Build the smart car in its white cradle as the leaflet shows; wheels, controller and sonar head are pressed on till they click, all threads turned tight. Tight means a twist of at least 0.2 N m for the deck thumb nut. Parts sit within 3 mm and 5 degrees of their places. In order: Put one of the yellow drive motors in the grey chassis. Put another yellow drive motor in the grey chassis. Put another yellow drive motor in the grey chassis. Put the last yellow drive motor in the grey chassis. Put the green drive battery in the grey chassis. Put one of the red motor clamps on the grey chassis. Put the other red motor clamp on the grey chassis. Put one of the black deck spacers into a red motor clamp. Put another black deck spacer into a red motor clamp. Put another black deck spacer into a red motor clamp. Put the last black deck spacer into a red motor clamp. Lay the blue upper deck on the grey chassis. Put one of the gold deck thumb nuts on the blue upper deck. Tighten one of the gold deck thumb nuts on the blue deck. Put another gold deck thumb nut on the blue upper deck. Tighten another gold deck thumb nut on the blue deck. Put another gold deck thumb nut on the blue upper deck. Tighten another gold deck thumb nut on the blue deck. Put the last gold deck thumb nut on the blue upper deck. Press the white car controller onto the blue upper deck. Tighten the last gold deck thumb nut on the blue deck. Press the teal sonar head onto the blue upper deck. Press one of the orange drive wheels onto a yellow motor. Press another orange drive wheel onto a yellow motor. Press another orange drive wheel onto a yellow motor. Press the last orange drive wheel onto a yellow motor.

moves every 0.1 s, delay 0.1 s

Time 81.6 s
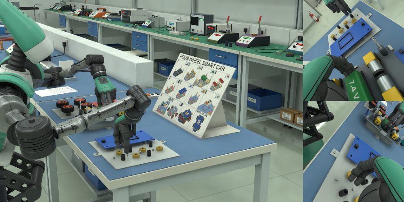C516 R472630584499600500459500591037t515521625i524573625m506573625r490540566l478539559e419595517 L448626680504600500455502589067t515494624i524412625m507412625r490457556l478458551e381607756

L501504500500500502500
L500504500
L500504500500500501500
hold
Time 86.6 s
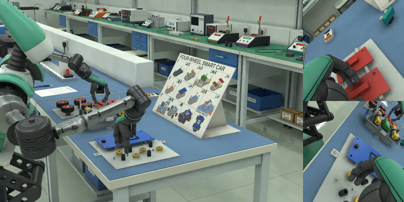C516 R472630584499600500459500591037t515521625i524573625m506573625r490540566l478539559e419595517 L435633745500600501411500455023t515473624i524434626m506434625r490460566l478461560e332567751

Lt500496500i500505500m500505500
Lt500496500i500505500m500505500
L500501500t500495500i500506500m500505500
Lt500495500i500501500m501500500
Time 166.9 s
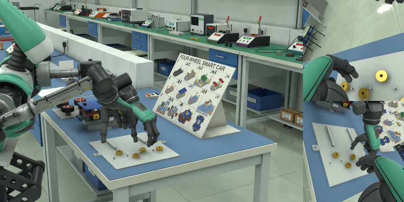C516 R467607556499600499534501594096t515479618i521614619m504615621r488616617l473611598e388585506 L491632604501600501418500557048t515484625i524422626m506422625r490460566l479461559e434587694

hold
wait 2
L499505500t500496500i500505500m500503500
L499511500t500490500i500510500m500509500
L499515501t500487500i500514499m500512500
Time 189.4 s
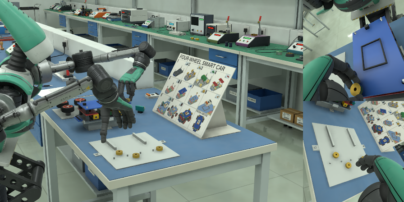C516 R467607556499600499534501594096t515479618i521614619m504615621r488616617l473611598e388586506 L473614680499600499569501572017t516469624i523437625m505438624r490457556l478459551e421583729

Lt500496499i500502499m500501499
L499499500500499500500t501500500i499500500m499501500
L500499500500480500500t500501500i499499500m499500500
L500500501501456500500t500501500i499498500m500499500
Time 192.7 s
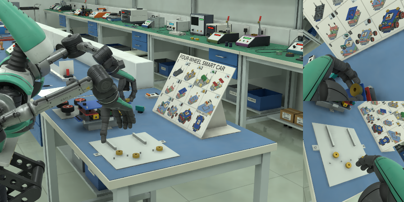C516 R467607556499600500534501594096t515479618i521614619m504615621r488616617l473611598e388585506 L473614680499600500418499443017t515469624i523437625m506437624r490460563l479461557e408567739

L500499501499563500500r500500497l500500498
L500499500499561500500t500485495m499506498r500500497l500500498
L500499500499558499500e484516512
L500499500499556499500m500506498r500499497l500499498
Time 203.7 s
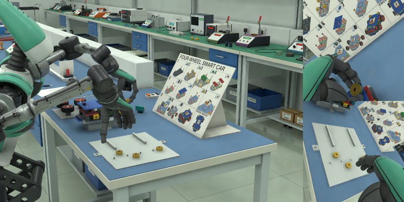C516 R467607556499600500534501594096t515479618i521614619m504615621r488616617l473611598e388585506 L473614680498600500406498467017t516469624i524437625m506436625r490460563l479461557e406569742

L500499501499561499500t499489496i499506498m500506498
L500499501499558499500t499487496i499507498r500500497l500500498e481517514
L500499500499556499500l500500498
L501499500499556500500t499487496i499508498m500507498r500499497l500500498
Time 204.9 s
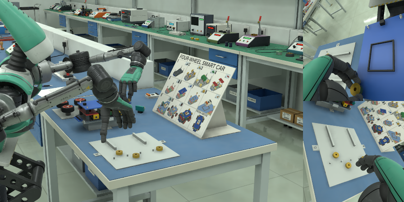C516 R467607556499600499534501594096t515479618i521614619m504615621r488616617l473611598e388585506 L473614681500600499547500588016t515468624i524437625m505437625r490458557l478459551e416584735

hold
L499498499501501500500
Lt499489496i498506498m501506497r500499500
Lt499492498i498504499m501505498
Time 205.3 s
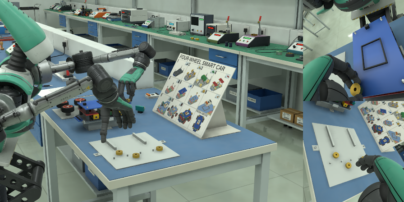C516 R467607557499600499534501594096t515479618i521614619m504615621r488616617l473611598e388586506 L473614680500600499569501572016t515468624i524438625m506437625r490458556l478458551e421583729

Lt499493498i499504499m500504499
Lt500497499i500502499m499501499
L500499500500498500500t500499500i501500500m499500500r500501500
L500499500500478500500t500501500i500499500m500499500
L499499500501455500500t500501500i500498500m500498500e471501534
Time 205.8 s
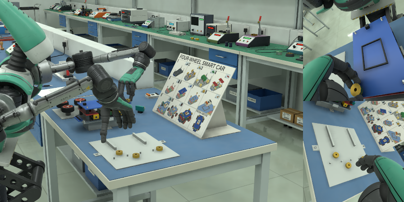C516 R467607556499600499534501594096t515479618i521614619m504615621r488616617l473611598e388586506 L473614680500600500568500573018t515470624i524437625m505436625r490457556l478458550e421583729

L499499501501439500500t500501500i500498500m500497500
L499499501500436500500t500503500i500496500m500496500
L499499501499435499500i500497500e454494535
L499499500500436499500r500501502l500501501
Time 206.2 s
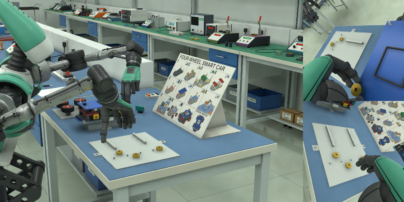C516 R467607556499600499534501594096t515479618i521614619m504615621r488616617l473611598e388586506 L473614681499600501503499600024t515472624i525434625m505433625r490458556l478458550e408584743

L498499500500439499500t500501500i500499500l500501503
L499500499500442499500t500501500i499499500m501499500r500501506l501502506
L500500500500444499500r500501504l500501504e488485504
L500500499500444500500t500501500
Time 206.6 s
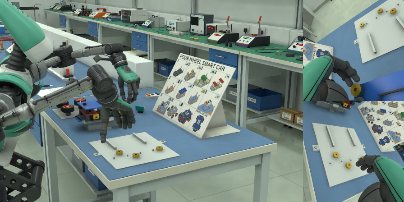C516 R467607556499600499534501594096t515479618i521614619m504615621r488616617l473611598e388585506 L473614681499600501427499569028t515474624i524432625m506432625r490459559l478460554e395580752

L499500499500443500500r500500502l500500502
L500499499500440500500r500500502
L500499500500437500500r500500502e533478472
L500499500501435500500r500500502l501500502
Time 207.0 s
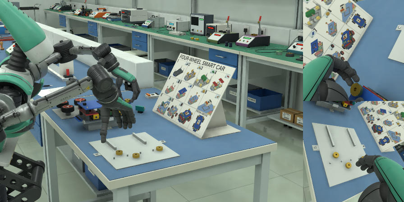C516 R467607556499600499534501594096t515479618i521614619m504615621r488616617l473611598e388586506 L473614680499600500400499497029t515475624i523431625m506431625r490460563l478460557e398573748

L500499500502444500500r500500502e536481463
L500500499502467500500r500500502
Ll500501501
L499500501
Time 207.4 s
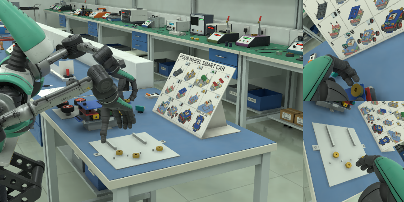C516 R467608556499600499534501594096t515479618i521614619m504615621r488616617l473611598e388585506 L473613680500600500427500432029t515475624i523431625m507431625r490460565l479460559e411566736

L499500501500500501500
Lt500499500i500501500m500501500
Lt500495500i500504500m500505500
L499501500
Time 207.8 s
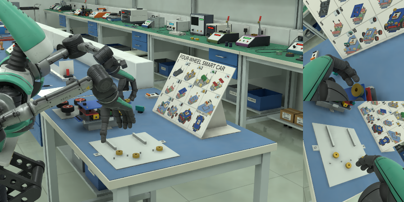C516 R467607556499600499534501594096t515479618i521614619m504615621r488616617l473611598e388585506 L473614680499600500428499431028t515475624i523431625m506431625r490460566l478461560e411566736

L499501500500501500500t500496500i500504500m500505500
Lt500499500i501500500m500501500
Lt501493498i500503499m500503499r500500499l501500499
L500500500500501500500t501487496i499506498m499505497r500500497l501500497
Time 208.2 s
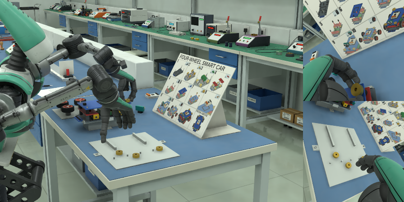C516 R467607556499600499534501594096t515479618i521614619m504615621r488616617l473611598e388585506 L473614680499600500427499431020t515471624i524435625m507436625r490460566l478461560e411566736

L500500500500519500500t501484495i499507498m499507497
L500500501499543500500r500500497l501500497e472511528
L500499501499559500500m500507498r500500497l501500497
L500499501499563500500r500500497
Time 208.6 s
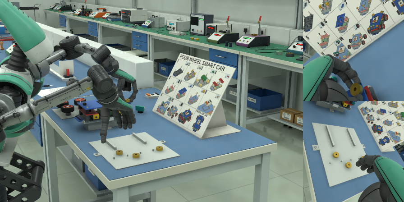C516 R467608556499600500534501594096t515479618i521614619m504615621r488616617l473611598e388585506 L473614680498600500407499463016t515468624i524437625m505437624r490460562l479461556e406568741

L500499501499562500500i499506499r500500497l500500498e469519524
L500499501499559499500
L500499500499557499500i498507498r500499497l500499498
L500499500499556500500
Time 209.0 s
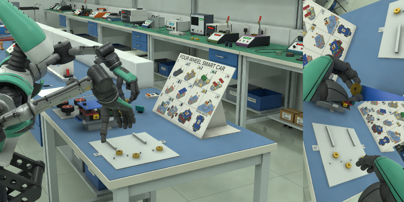C516 R467607556499600500534501594096t515479618i521614619m504615621r488616617l473611598e388586506 L473614681499600501410499544016t515468624i524437625m506437625r490460559l479461554e394576751

L501499500499556500500
L501499500499559500500t500486496i499507498r499499499l500499499
L500499500499563500500
L500499500499565500500
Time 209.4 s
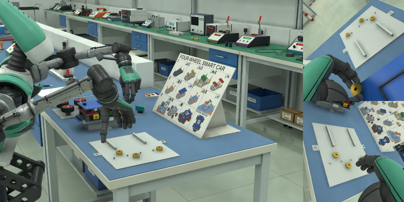C516 R467607556499600499534501594096t515479618i521614619m504615621r488616617l473611598e388586506 L473614681499600501468499595016t515468624i523437625m506437625r490459557l479459552e399582750

L500499499499565500500r500498499l500499499e545503463
L500499499499564500500
L500499499500557500500e536494458
L499499499500535500500
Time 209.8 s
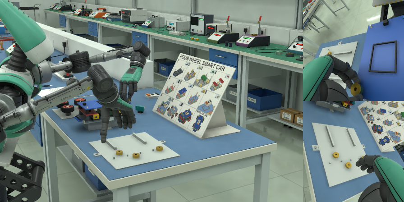C516 R467607556499600499534501594096t515479618i521614619m504615621r488616617l473611598e388586506 L473614680499600499553501585016t515468624i524437625m506437625r490457556l478458551e416584736

L499499500501514499500
L499499500
hold
hold
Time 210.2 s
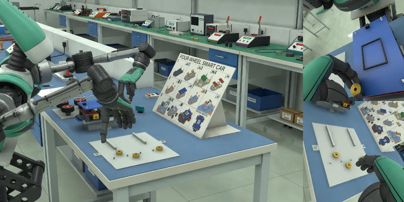C516 R467607556499600499534501594096t515479618i521614619m504615621r488616617l473611598e388585506 L473614680500600499569501572016t515468624i524437625m506437625r490457556l478458551e421583729

hold
Lt499486495
L499498501
hold
hold
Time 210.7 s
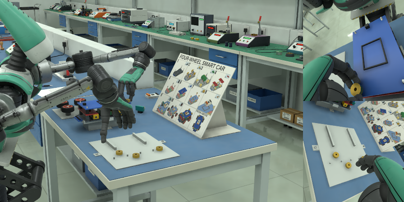C516 R467607556499600499534501594096t515479618i521614619m504615621r488616617l473611598e388585506 L473614680500600500569500572016t514468624i524437625m506437625r490457556l478458551e421583729

L499498500
hold
Lt500488496i499506498
Lt500494499i500503500m500503499
Lt500501500i500499500m500499500
L499498500500483500500m500499500
L499498500501458500500t500501500i500498500m500498500e476501530
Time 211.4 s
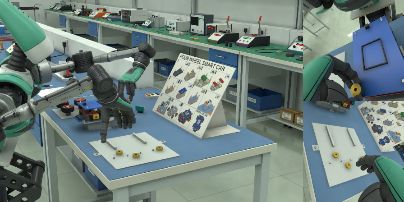C516 R467607556499600499534501594096t515479618i521614619m504615621r488616617l473611598e388585506 L473614681500600500569500572018t514470624i524436625m505436625r490457556l478458551e421583729

L499499501501441500500t500501500i500498500m500498500
L499499501500436500500t500503500i500496500m500496500e456498541
L499499501499436500500i500498500
L499499500499436499500i500498500r500501502l500501502
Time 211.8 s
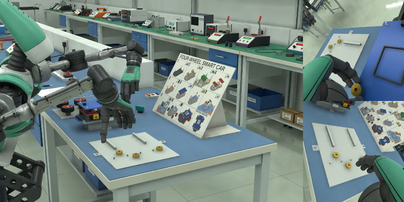C516 R467607557499600499534501594096t515479618i521614619m504615621r488616617l473611598e388585506 L473614681499600501508499600023t514472624i524433625m506433625r490457556l478458551e409583743

L499500500500438499500t501502500r500503504l500501503e465489520
L499499499500441499500r500502506l501502506
L499500499500443500500m501500500r500501504l500501504
L500500499500444500500l500500503
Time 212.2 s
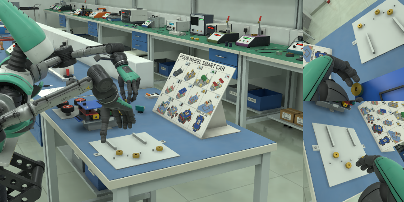C516 R467607556499600499534501594096t515479618i521614619m504615621r488616617l473611598e388586506 L473614681499600501430499571028t514474624i524432625m506431625r490460560l478460554e395579752

L500500499500443500500r500500502l500500502e509482492
L500499499500441499500r500500502
L500499499501438500500r500500502e531477474
L500500499501436500500r500500502l501500501
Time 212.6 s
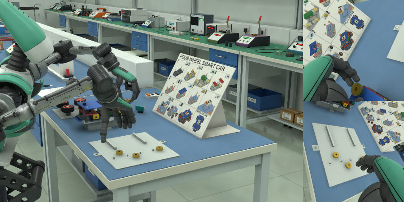C516 R467607556499600499534501594096t515479618i521614619m504615621r488616617l473611598e388585506 L472613681499600499400499501028t515475624i524431625m506431625r490460564l478460558e397573749

L501499500502440500500r500500502e539480461
L500499500502462500500
L499499500l500501501
L498500501500497501500
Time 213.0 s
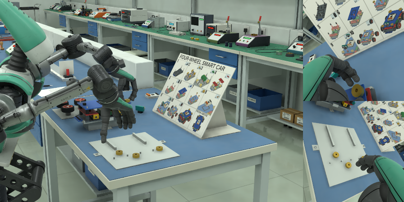C516 R467608556499600499534501594096t515479618i521614619m504615621r488616617l473611598e388586506 L473613680500600500426500433028t515475624i524431625m506431625r490460566l479460559e410566736

hold
Lm500501500
L501500499t500496500i500505500m500505500
L500501499
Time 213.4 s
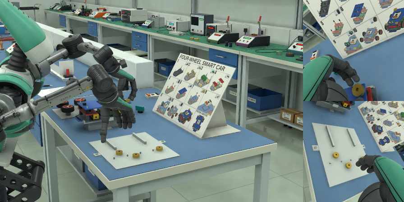C516 R467607556499600499534501594096t515479618i521614619m504615621r488616617l473611598e388586506 L472613681499600500428499431028t515475624i524431625m506432625r490460566l479461560e411566736

L500501500500501500500t500496500i500505500m500505500
Lt500497500i500503500
Li500502499m500502499
Lt501491498i499504499m500504498r500500498l500499498
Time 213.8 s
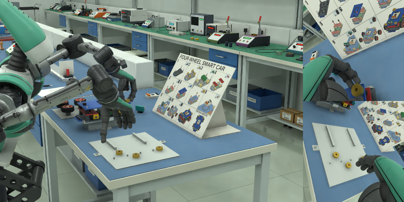C516 R467607556499600499534501594096t515479618i521614619m504615621r488616617l473611598e388586506 L473614680499600500427499431019t515471624i524437626m507437626r490460566l479461560e411566736

L500501500500515500500t502485496i499507498m499507497r500500497l501500497
L500500500500537500500t502484495r500500497l501499497e476510526
L499500501500554500500t501484495i499508498m500509497r500500497l501499497
L499500501499561500500r500500497e462518533
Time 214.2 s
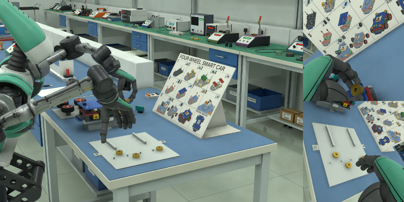C516 R467607556499600500534501594096t515479618i521614619m504615621r488616617l473611598e388586506 L473614680498600500409499458016t516469624i524438625m506437625r490460563l479460557e407568740

L500500501499561500500r500500497l500500498
L500500500499559500500r500500497l500500498
L500500500499557500500
L500500501499556500500r500499497l500499498
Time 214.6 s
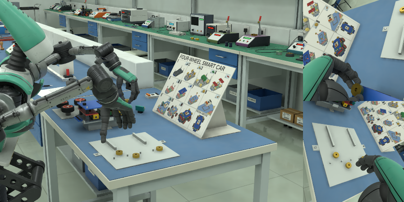C516 R467607556499600499534501594096t515479618i521614619m504615621r488616617l473611598e388585506 L473614681499600501407498538016t516469624i524438625m507437625r490460559l479460554e395575751

L500500501498550499500e506512499
L500500500499531499500
Lt499484495m499508497r499499499l500499499
L499499500500502500500
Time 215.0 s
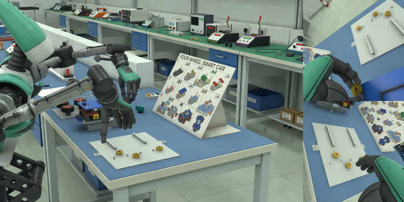C516 R467607556499600499534501594096t515479618i521614619m504615621r488616617l473611598e388586506 L473614681500600500441500581016t517469624i524438625m507438625r490459557l478459552e396580751

hold
Lt498486496m500507498r500499499
Lt499494498i499503499m500503499r500499500
Lt500501500i500499500m500500499r500501500
L499500500501486500500m500499500r500501500
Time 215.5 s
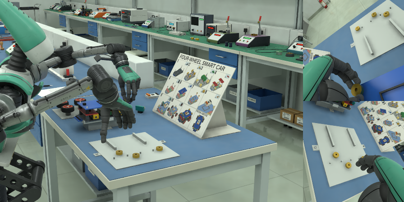C516 R467607556499600499534501594096t515479618i521614619m504615621r488616617l473611598e388586506 L473614681500600500441500581018t516470624i524437626m506437625r490458556l478458551e396580751

L499500500501466501500t500501500i500499500m500498500
L499499500500452500500t500502500i500498500m500498500
L499499500500448500500t500504500i500496500m500497500e500484497
L500499500500448500500t500503500i500496500m500497500
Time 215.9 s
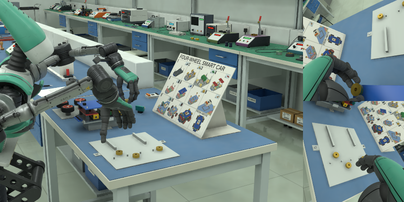C516 R467607556499600499534501594096t515479618i521614619m504615621r488616617l473611598e388586506 L473614681499600500411499546022t517472624i524434626m506435625r490459556l478458551e394578752

L500499499501448500500i500498500
L500499499501448500500i500498500m500498500r500502502l501502503e526480479
L500500499501448500500t499501500i500499500r500501506l500501503
L500499499501462499500r500500505l500502505
